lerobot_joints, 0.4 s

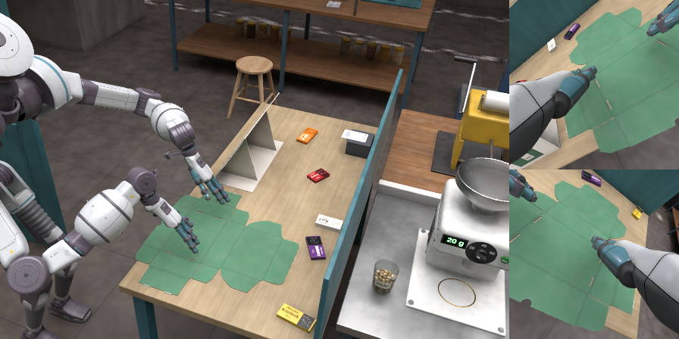R joints 72 20 -54 109 31 -105 60, 654 35 852, -26 0 -97, 97 -2 -26, 35, tips 72 128 91, 38 177 120, 6 190 126. L joints 61 55 -38 116 49 -87 43, 650 294 860, -25 1 -97, -97 0 25, 35, tips 73 -128 92, 38 -177 119, 6 -190 126. Torso joints 441. Base. Camera 1396 -1085 2135, -27 75 -60, 93 36 3
{"right_j1.pos": 71.8, "right_j2.pos": 20.2, "right_j3.pos": -54.4, "right_j4.pos": 109.0, "right_j5.pos": 31.0, "right_j6.pos": -105.1, "right_j7.pos": 60.1, "right_grip.pos": 30, "right_thumb_x.pos": 72.4, "right_thumb_y.pos": 127.7, "right_thumb_z.pos": 91.4, "right_index_x.pos": 37.9, "right_index_y.pos": 177.3, "right_index_z.pos": 119.7, "right_middle_x.pos": 6.2, "right_middle_y.pos": 189.6, "right_middle_z.pos": 125.6, "left_j1.pos": 61.4, "left_j2.pos": 55.3, "left_j3.pos": -38.5, "left_j4.pos": 115.9, "left_j5.pos": 49.3, "left_j6.pos": -86.7, "left_j7.pos": 42.5, "left_grip.pos": 30, "left_thumb_x.pos": 72.6, "left_thumb_y.pos": -128.0, "left_thumb_z.pos": 91.6, "left_index_x.pos": 37.6, "left_index_y.pos": -177.3, "left_index_z.pos": 119.4, "left_middle_x.pos": 6.4, "left_middle_y.pos": -189.9, "left_middle_z.pos": 125.7, "t1.pos": 441.5, "forward.pos": 0.0, "left.pos": 0.0, "turn_left.pos": 0.0}

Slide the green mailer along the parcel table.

{"right_j1.pos": 70.4, "right_j2.pos": 20.7, "right_j3.pos": -55.8, "right_j4.pos": 107.5, "right_j5.pos": 29.6, "right_j6.pos": -101.9, "right_j7.pos": 60.1, "right_grip.pos": 30, "right_thumb_x.pos": 71.6, "right_thumb_y.pos": 128.0, "right_thumb_z.pos": 91.6, "right_index_x.pos": 37.9, "right_index_y.pos": 177.3, "right_index_z.pos": 119.8, "right_middle_x.pos": 6.3, "right_middle_y.pos": 189.9, "right_middle_z.pos": 125.3, "left_j1.pos": 59.4, "left_j2.pos": 54.9, "left_j3.pos": -39.2, "left_j4.pos": 114.6, "left_j5.pos": 47.3, "left_j6.pos": -84.1, "left_j7.pos": 42.3, "left_grip.pos": 30, "left_thumb_x.pos": 72.8, "left_thumb_y.pos": -127.9, "left_thumb_z.pos": 92.1, "left_index_x.pos": 37.7, "left_index_y.pos": -177.4, "left_index_z.pos": 119.3, "left_middle_x.pos": 6.4, "left_middle_y.pos": -190.0, "left_middle_z.pos": 125.6, "t1.pos": 441.4, "forward.pos": 0.0, "left.pos": -0.1, "turn_left.pos": 0.0}
